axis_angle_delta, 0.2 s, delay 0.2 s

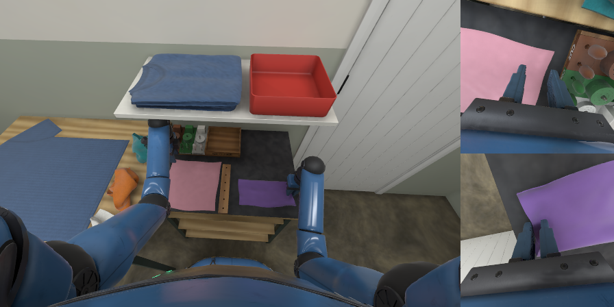R 460 -252 14, 0 8 -100, 0 100 8, 14. L 588 296 72, 0 0 -100, 100 0 0, 38. Head 3 54. Camera 103 4 794, 58 3 -81, 5 -100 0

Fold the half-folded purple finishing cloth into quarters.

right position: 0.0 0.2 -0.1; rotation: 1.00 0.08 0.04 0.3; gripper: 1.3
left position: 0.0 0.0 0.0; gripper: 3.9
head: 0.1 0.0
